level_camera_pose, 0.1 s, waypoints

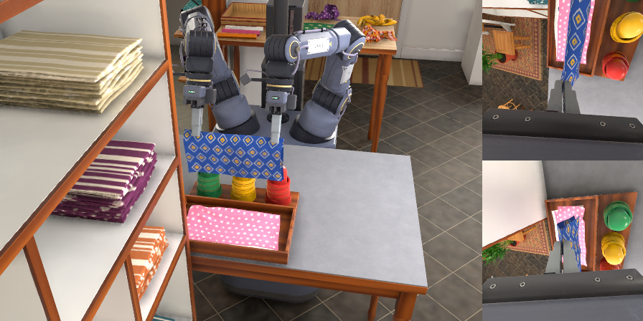R -128 663 1153, -8 93 -36, 19 37 91, 2. L 76 663 1111, -8 93 -37, 18 37 91, 2. Base. Camera 940, -1 55 84, 100 2 0
R468666538492593464519537591002 L519666528492593463518537591002 B500500500

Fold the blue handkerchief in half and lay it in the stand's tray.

R466673523491591459519541589005 L517673513492592463518538591005
